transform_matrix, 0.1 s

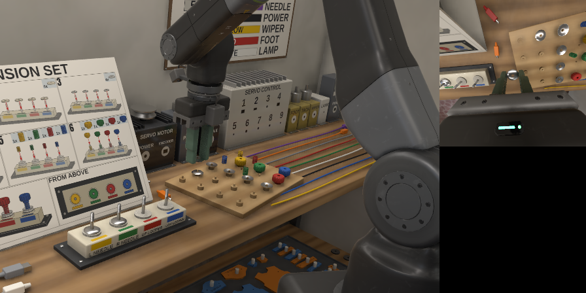R 518 178 102, 0 -1 -100, 53 -85 1, 26. Base. Camera -448 431 492, 90 -28 -34, -25 -96 11
matrix: 0.847 0.532 0.003 0.518 0.532 -0.847 -0.007 0.178 -0.001 0.008 -1.000 0.102; gripper: 0.026
base: 0.000 0.000 0.000

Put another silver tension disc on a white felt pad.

matrix: 0.846 0.533 0.002 0.481 0.533 -0.846 -0.002 0.215 0.000 0.003 -1.000 0.102; gripper: 0.014
